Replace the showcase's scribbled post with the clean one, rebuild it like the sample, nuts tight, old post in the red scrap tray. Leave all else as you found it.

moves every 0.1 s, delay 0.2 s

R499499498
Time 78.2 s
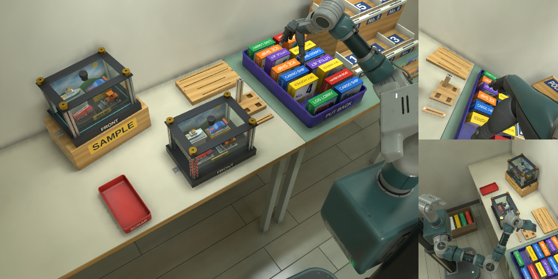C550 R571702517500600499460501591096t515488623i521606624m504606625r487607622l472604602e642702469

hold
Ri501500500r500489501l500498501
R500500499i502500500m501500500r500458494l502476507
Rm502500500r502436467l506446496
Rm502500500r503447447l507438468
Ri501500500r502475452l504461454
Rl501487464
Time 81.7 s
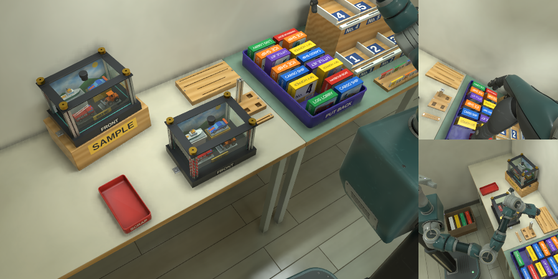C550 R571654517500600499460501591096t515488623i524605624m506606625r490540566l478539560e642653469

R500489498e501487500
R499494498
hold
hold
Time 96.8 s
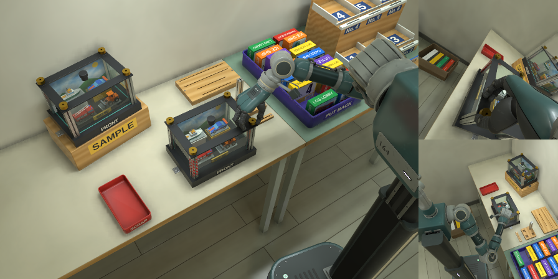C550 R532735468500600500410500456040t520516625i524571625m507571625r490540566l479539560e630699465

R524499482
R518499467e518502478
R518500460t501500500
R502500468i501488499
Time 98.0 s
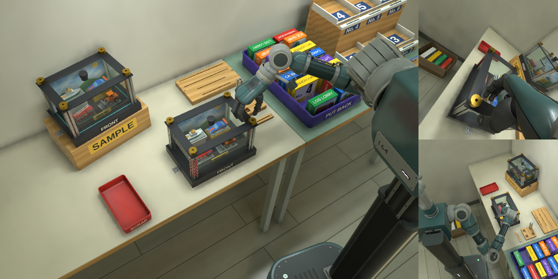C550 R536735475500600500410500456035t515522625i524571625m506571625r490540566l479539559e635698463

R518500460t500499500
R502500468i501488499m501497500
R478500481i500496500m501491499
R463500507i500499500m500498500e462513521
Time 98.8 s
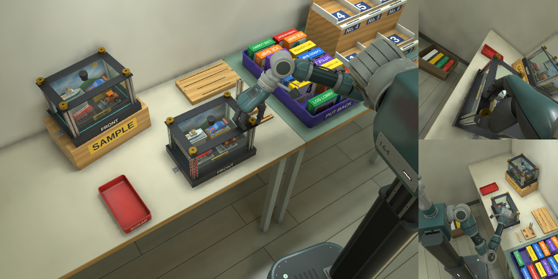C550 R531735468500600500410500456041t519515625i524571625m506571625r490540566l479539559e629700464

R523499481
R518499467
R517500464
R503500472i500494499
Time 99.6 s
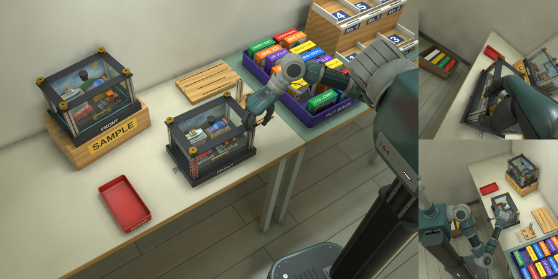C550 R537735461499600500410499456034t515522625i524571625m506571625r490540566l479539559e634701459

R499499522
R506499509
hold
R501499499
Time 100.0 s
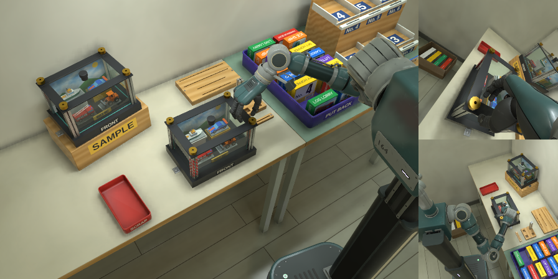C550 R533735473500600500410500456035t515522625i524572625m506571626r490540566l479539559e630700464

hold
R500500499
R505501502
R511502505500500499500
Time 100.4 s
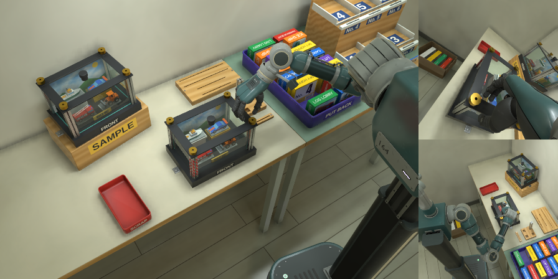C550 R533735473500600500410500456034t515522625i524572625m506571626r490540566l479539559e630700463

R515502494
R516500478
R516499467
R517500463
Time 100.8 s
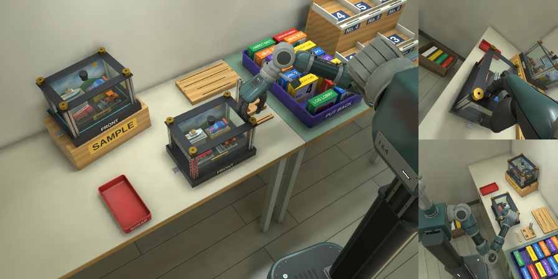C550 R538735473500600500410500456035t515522625i523573626m506571626r490540566l479539559e635699460

R503500473i500494499
R483500487i500499500m500496499e482511503
R470500511
R472501532
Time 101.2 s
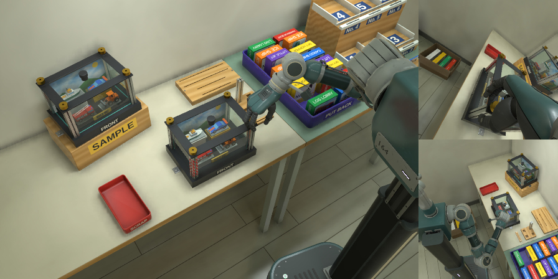C550 R541735461500600500410500456034t515522625i524571625m506572626r490540566l479539559e637701456

R490500537
R510500528
R522499504
R521499480
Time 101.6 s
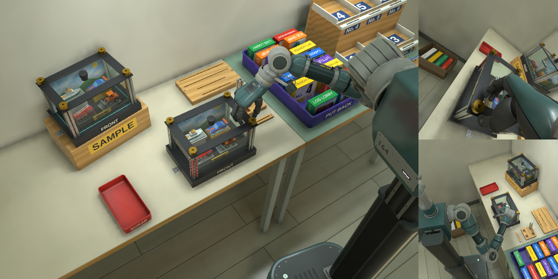C550 R533735473501600499410500456035t515522625i524572625m506571625r490540566l479539559e631700463

R517499467m500501500
R517501465i500493499
R502501475m500496499e502506488
R482500487i500499500m500496499
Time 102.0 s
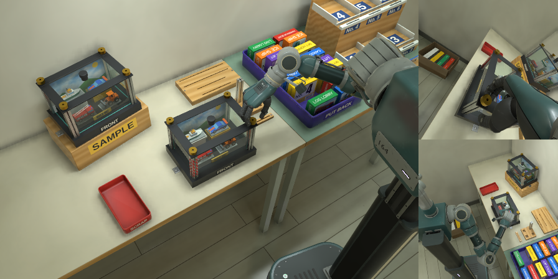C550 R540735465500600500410500456038t515522625i524573626m506577626r490540566l479539559e639699456

R470500510
R472501532
R486500534
R500499521
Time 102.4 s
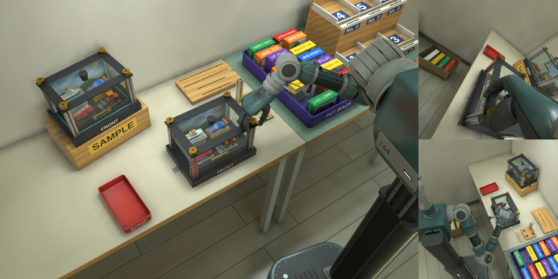C550 R534735464501600500410501456037t517519625i524571625m506571625r490540566l479539559e630702461

R512498499
R516497481
R511498480
R504500490
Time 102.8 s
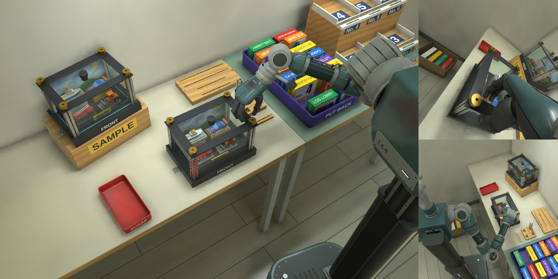C550 R535735471501600499410500456034t515522625i524571626m506571625r490540566l479539559e632700461

hold
R499500499
Rt500502500i500498500m500499500
Rt500508500i500492500m500493500
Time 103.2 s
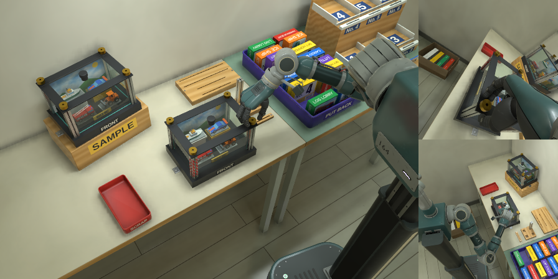C550 R537735467500600500410500456034t515522625i524571626m506571625r490540566l479539559e634700459

Rt500506500i500494500m500495500
R500499499500500501500t501507498i500497499m500497499r500500499
R499500499500499501500t500503500i500497500m500498500r500499500
R499500498500488500500t500504500i500495500m500496500e493498510
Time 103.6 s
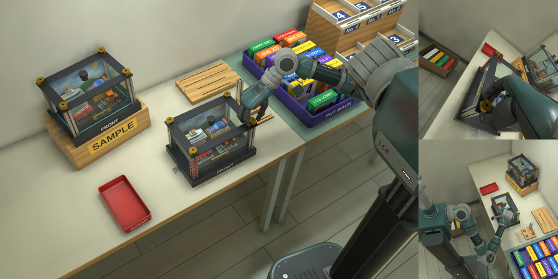C550 R537735467500600500410500456023t515528625i524565626m506566625r490540566l479539559e634700459

R499499498500474500500t500497500i500501500
R500498499501466500500t500501500i500499500m500501500
R500497500501465500500t501509498i499496499m500499499r500501499
R500494499500474500500t501515496i499492498m500495498r500500497l500500498
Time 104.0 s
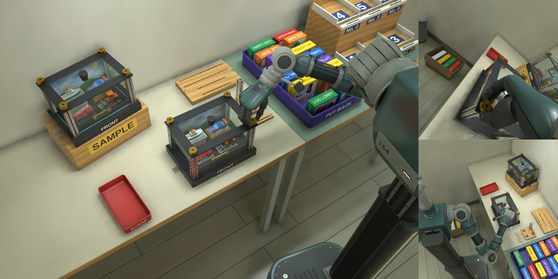C550 R537734466500600500423500436022t515528625i524564626m506564625r490540566l479539559e630697467

R500490499500485500500l501500497
R503485499500494500500t501511497r500500497
R506480501500500500500r500500497l501501497
R516482506500506500500t501511497i499493498r500500497
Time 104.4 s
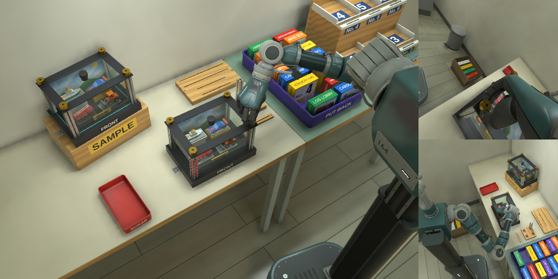C550 R537731467500600500448500415018t515531624i524564626m506564625r490540564l479539557e625693475

R528489512500510499500t501512497i499492498r500500497l500500498
R541500519500514499500t502514496m500494498r500500497l500500498
R549509523500517500500t502516495i498491497m500493497l500500498e542502462
R547524521500516500500r500501497l500501498e535508455
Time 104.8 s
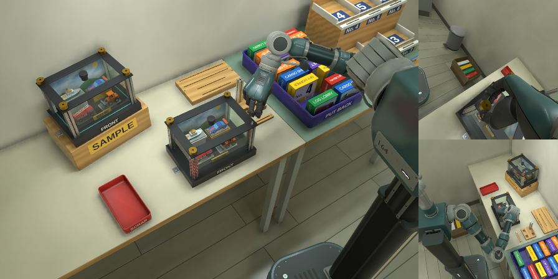C550 R545725471500600500440500420018t515530624i524563626m506564625r490540560l479540555e636691470

R538538516500513500500l500501498e523509460
R523551511500509500500e509511471
R511559506500505500500
R503563502r500501499l500501499
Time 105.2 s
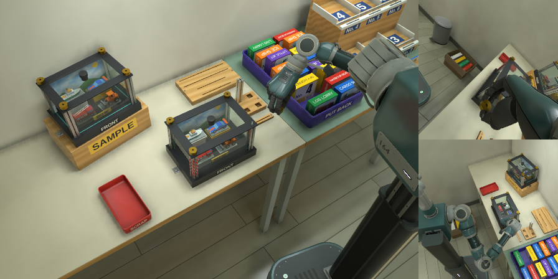C550 R563737479499600499424499435018t515530624i524563625m507564625r490540557l479541552e647694453

R500563499
R499556498
R499546498r499502499
R499533499
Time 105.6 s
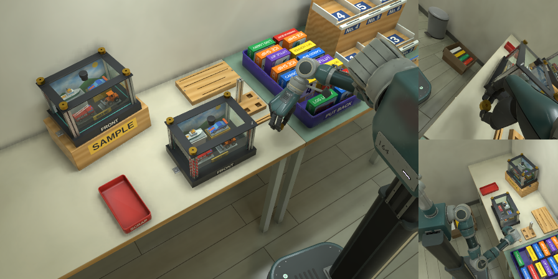C550 R565764480499600499423499436018t515530624i524563625m507564625r490541556l478541551e642701448

R499522499
R499511499
R499504499
hold
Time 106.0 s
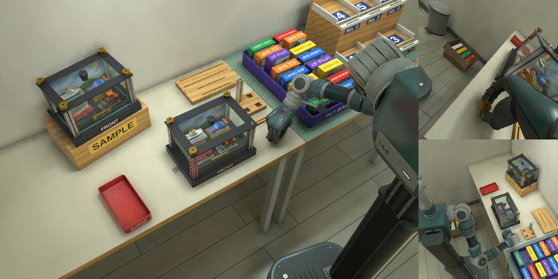C550 R565777480500600499423499436018t515530624i524563625m507564625r490543556l478542551e639704447

hold
R499501500500501499500t501510498i499495499m500496499
Rt500502500i500499500m500499500
R500501499500501500500t500499500i500501500m500501500
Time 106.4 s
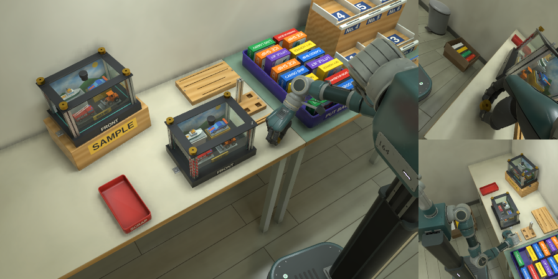C550 R565777480500600499423500437018t515530624i524563625m507563624r490543556l478542551e639704447

R500500499t500499500i500501500m500502500
Rt500498500i500502500m500502500
R500497499t500498500i500503500m500503500
R500488499t500494500i500507500m500506500r500499502l500499502
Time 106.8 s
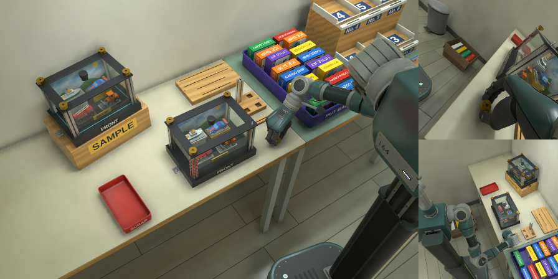C550 R565777480500600499422499437023t515528625i524565626m507566625r490543556l478542551e639704447

R500475499r500499504l500499503e506495500
R500459499i500504500r501497505l501497504
R500447498m500501501r500499506l501499505
R500440499
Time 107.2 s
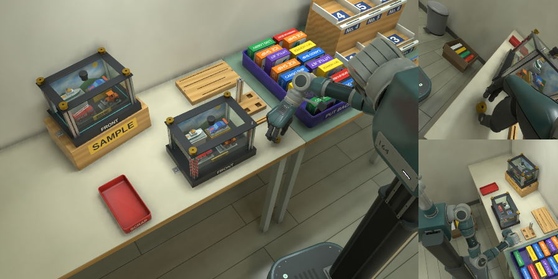C550 R565767480500600500422499437034t515523625i524571626m507571625r490541559l478540554e642702447

R499437500r500500504l500500503
R493437502500501500500r500500502
R484440506500503499500r500500502l500500502e495490525
R470451513500505499500
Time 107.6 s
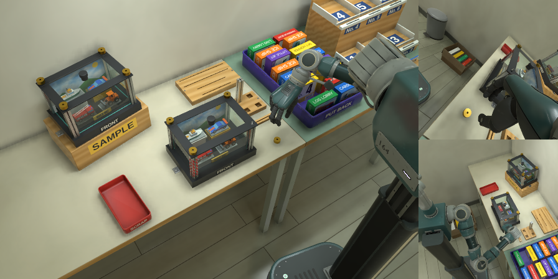C550 R564742481499600500422500438034t515522625i524571625m507571626r490540564l478539558e647694452

R457464519500507500500
R447479524500509500500
R443490526500510500500
R441496526500511500500
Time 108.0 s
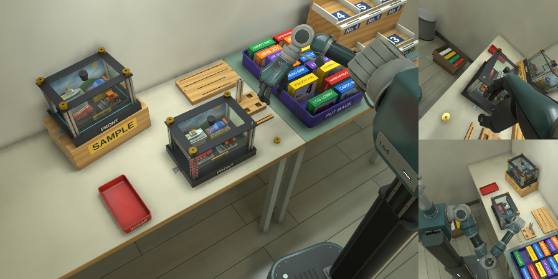C550 R548726489500600500416500446034t515522625i524571625m507571626r490541566l478539559e636693467

R442499526500511501500
R446500525500510501500
R452502522501508500500
R465510515501506500500
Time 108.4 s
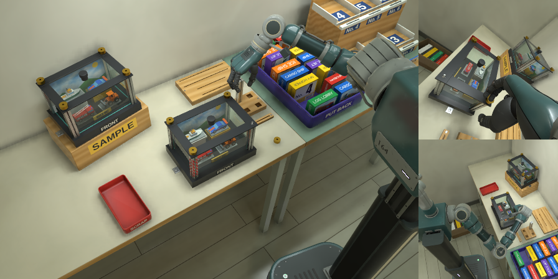C550 R524725500500600499409500459034t515522625i524571625m507571626r490541566l478539559e616694478

R478519509501504501500
R491524503
R498521500
R501513499
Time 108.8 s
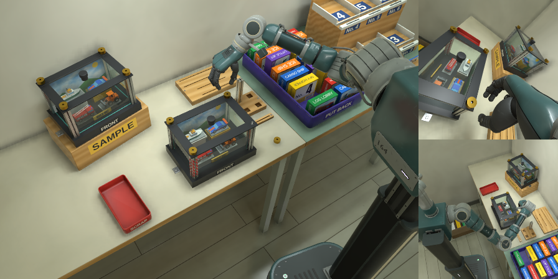C550 R514733505500600500407500464034t515522625i524571625m507571626r490541566l478539559e607694481

hold
hold
hold
R509502503
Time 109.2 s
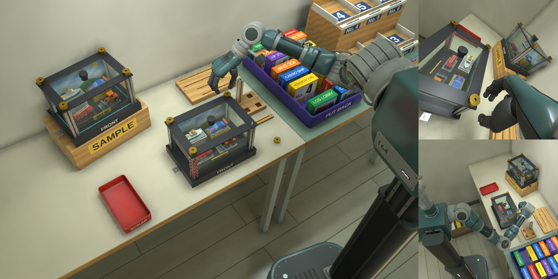C550 R514735505500600500407500464034t515522625i524571625m507571626r490541566l478539559e607695480

R517503504
R520503492
R518500476
R516500465499500499500
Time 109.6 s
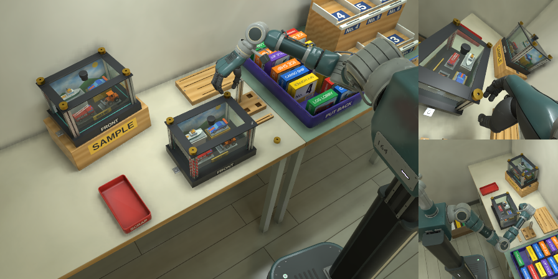C550 R519736505499600500407499464035t515522625i523572626m507571626r490541566l478539559e612696478

R515501460499499498500i501492499
R496501470i500490499
R473500488i500498500m500492498
R464500516m500498499
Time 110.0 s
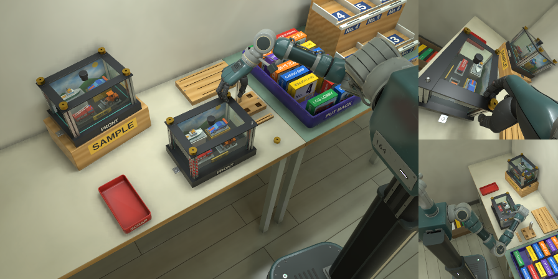C550 R522736492500600500406500465035t515522625i523571625m506573626r490541566l478539559e617699473

R475501537m500500499
R502500539i500501500m500501500
R523499528t491509499
R530499501t498503500
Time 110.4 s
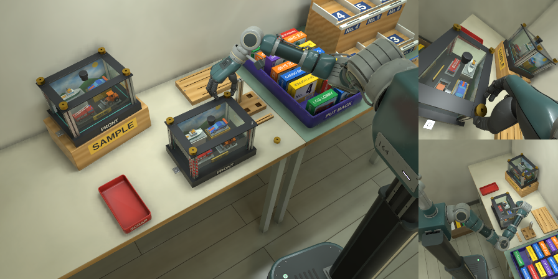C550 R513736503501600499406500465037t516520625i524571626m506571625r490541566l478539559e607696479

R522498476t500501500
R515499464
R513500458i502492499
R496500469i501488499
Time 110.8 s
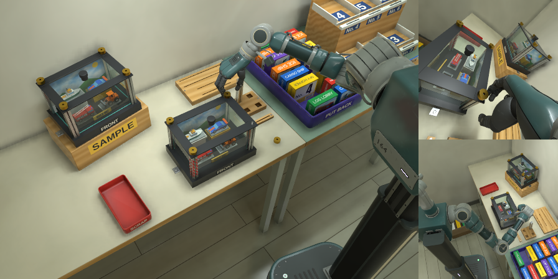C550 R520736500499600500406499465041t515522625i523580626m505577626r490541566l478539559e616697475

R473500488i501497500m501492499
R464501516i501500500m500498500
R475501537
R502499539m500501500
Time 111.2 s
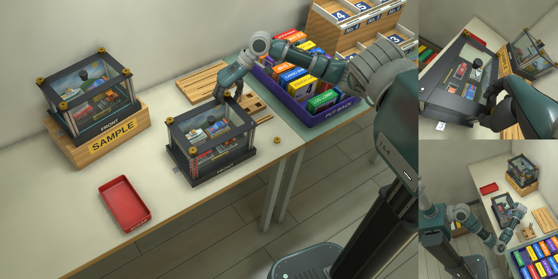C550 R514736494501600499407500464035t518521625i524570625m506571625r490541566l478540559e610698476

R523499529t491508499
R529500501
R522498476t500501500
R515499463
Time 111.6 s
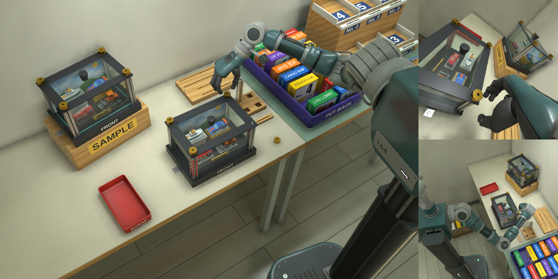C550 R520736505500600500406500465036t514522624i522574626m506572625r490541566l478539559e612696478

R513500458t501500500i503492499
R496500469i501489499m501494499
R473500488i500497500m501492499e472504505
R464501516i500500501m500498500
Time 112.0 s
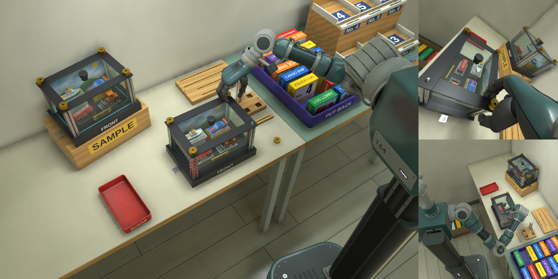C550 R522735492500600500406500465035t515522625i524571625m506573626r490541566l478540559e617699473

R475501537i500501500
R502499540t497501500i500501500m500501500
R523498529t491508499m500501500
R529499501
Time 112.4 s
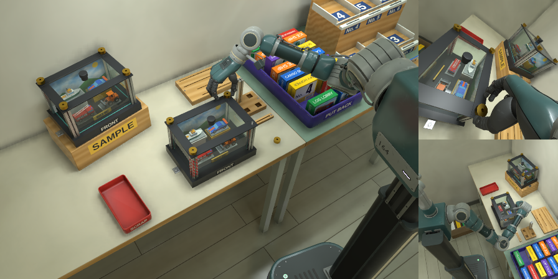C550 R513736503501600499406500465036t517520625i524571625m506571625r490541566l478540559e606696479

R522499476t499501500
R515499463
R513500458t500499500i503492499
R496500469i501489499
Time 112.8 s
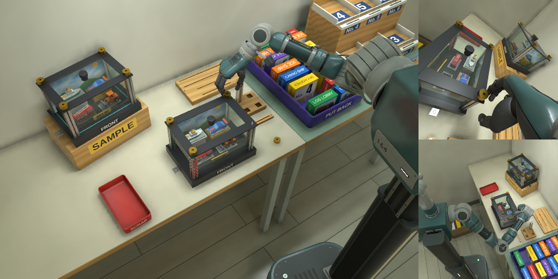C550 R520735500499600500406499465041t515522625i523580626m505577626r490541566l478540559e615698474

R473500489i500497500m500492498
R464501517i499500500m500498499
R475501537i500501500
R502499539i500501500
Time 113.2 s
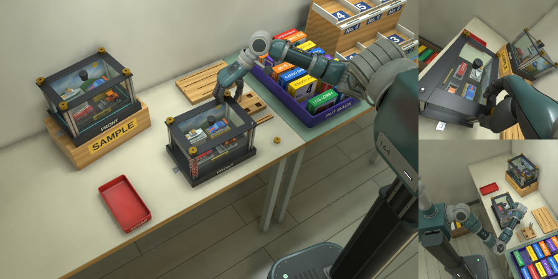C550 R514736494501600499407500464035t517520625i524570626m506571625r490541566l478540559e609699476

R523498528t493508499
R530499500t499503500
R523499476t500501500
R515499464
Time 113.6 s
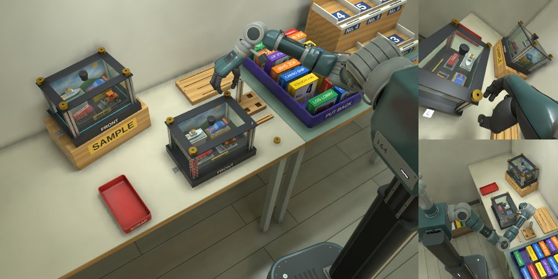C550 R519736506500600500406500465034t514522624i523572626m506571625r490541566l478540559e611696477

R513500458i502492499
R496501468i501488499
R473500488i500497500m501492499
R464500517i501500500m500499500
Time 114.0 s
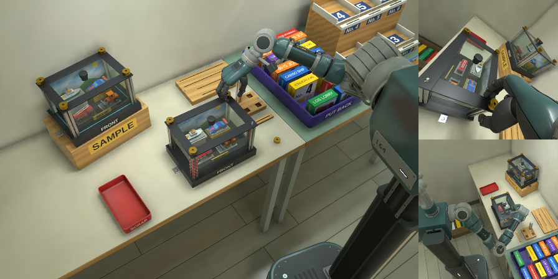C550 R521735492500600500406500465035t515522624i523572625m506573625r490541566l478540559e617699472

R475501537
R502500539i500501500
R523498528t493508499
R530499500
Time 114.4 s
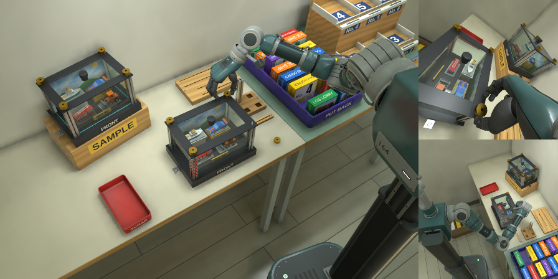C550 R513736503501600499406500465037t516520625i524571625m506571625r490541566l478540559e606696479

R523498476t500501500
R515499464e519510483
R513501459i502491499
R495501469i501488498
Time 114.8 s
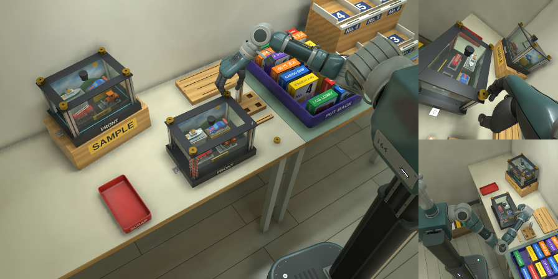C550 R521735498499600500406499465041t515522624i523576626m505580627r490541566l478540559e615698474

R473500487i500497499m501491498
R465500516i501500500m500498500
R475501537i500502501
R499499539
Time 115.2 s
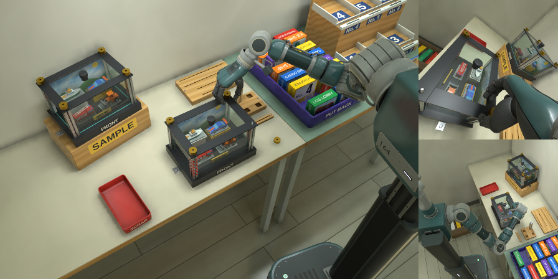C550 R514735494501600500407500464034t518521625i524570625m506571625r490541566l478540559e609699475

R518498526t492508499m500501500
R526499499
R520498475t500501500
R515499464t501500500
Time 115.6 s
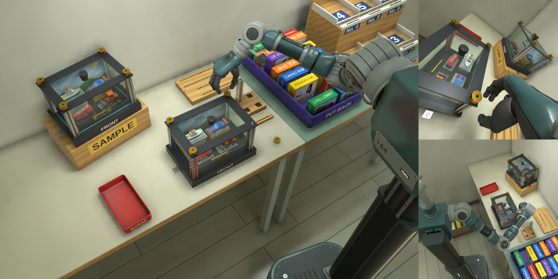C550 R518735505500600499407500464035t514522624i524572626m506572625r490541566l478540559e610697477

R513501463i501493499
R498501475m501495499
R479499492
R471500518m500499500
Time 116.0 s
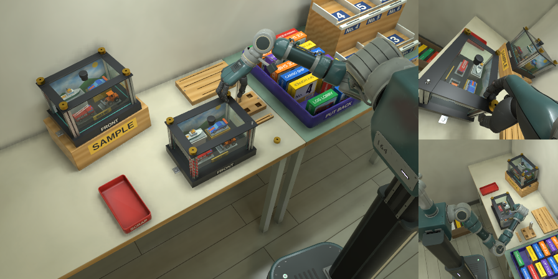C550 R521735492500600500406500465035t515522624i523571625m506573625r490541566l478540559e616700472

R477500537
R492500534
R503499520t496505499
R508499506t499501500
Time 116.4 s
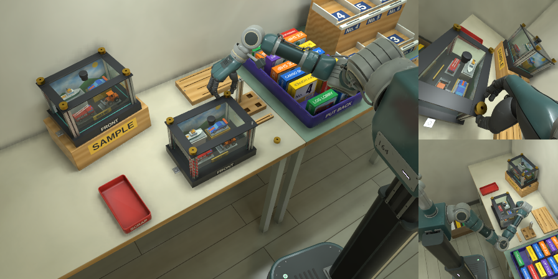C550 R512735503501600499407500464036t516521625i524571625m506572625r490541566l478540559e606697478

R505498500
hold
hold
hold
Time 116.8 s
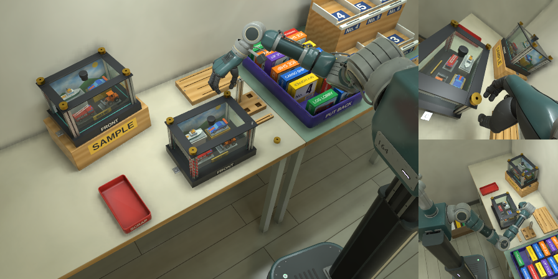C550 R514735505500600500407500464035t515522624i524571625m506572625r490541566l478540559e607697478

hold
R506500502
R512501503
R515501490
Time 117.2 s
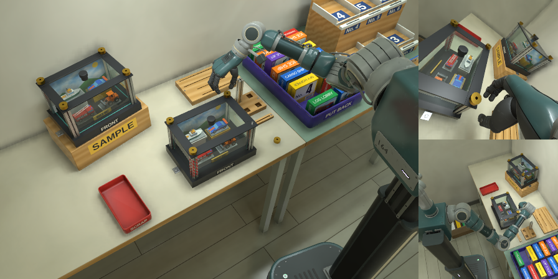C550 R515735506500600500407500464035t515522624i524571625m506572625r490541566l478540559e607697478

R515501474
R514500465
R513500463
R497500476500500500500
